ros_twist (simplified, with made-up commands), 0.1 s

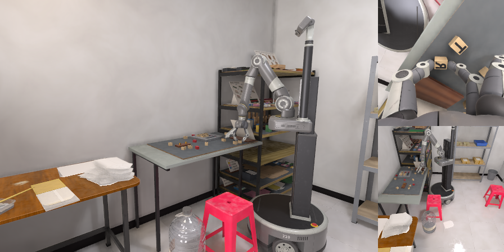R 403 -74 43, 6 1 -100, 99 12 6, 30, tips 0 -28 176, 30 121 160, 0 25 178, -30 125 157. Base. Camera 96 1887 491, 37 -91 -17, -93 -37 -1

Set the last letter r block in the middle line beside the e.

twist: {linear: {x: 0.000, y: 0.000, z: 0.000}, angular: {x: 0.00, y: 0.00, z: 0.00}}
gripper: {position: 0.014}
thumb: {thumb_x: 0.000, thumb_y: 0.000, thumb_z: 0.000}
index: {index_x: 0.000, index_y: -0.024, index_z: 0.018}
middle: {middle_x: 0.000, middle_y: 0.000, middle_z: 0.000}
ring: {ring_x: 0.000, ring_y: -0.015, ring_z: 0.014}
cmd_vel: {linear: {x: 0.000, y: 0.000}, angular: {z: 0.00}}
